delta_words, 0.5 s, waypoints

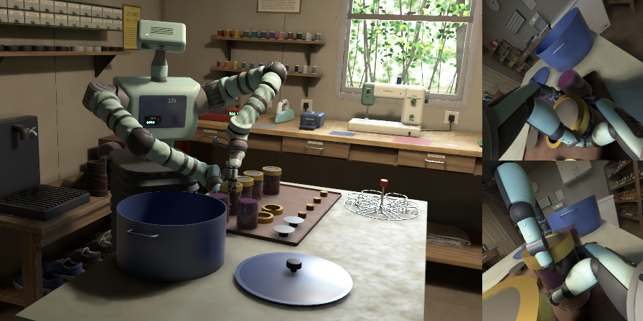R -2 528 1633, 79 34 -51, -55 0 -84, 58, tips 12 1 105, 20 71 105, 5 73 105. L -8 465 1641, 0 100 -1, 0 1 100, 75, tips 13 3 105, 20 -85 105, 4 -84 105. Base. Camera 571, 1 23 97, 100 -5 0

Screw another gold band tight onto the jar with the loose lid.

R right 1 tipaway 0 close 15t500520501i499487499m500485498 L up 14 near 1 ccw 25 open 6t500506499i500496499m501494500 B500500500
